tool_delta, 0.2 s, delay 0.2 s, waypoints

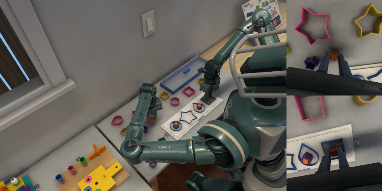R 266 928 860, 0 100 -1, 76 0 66, 20. L -50 935 739, 1 100 -1, 94 -1 33, 24. Base. Camera 963, -7 71 70, 99 10 0

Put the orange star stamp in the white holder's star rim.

R501501484499500499507 L493522456500501512496 B500500500
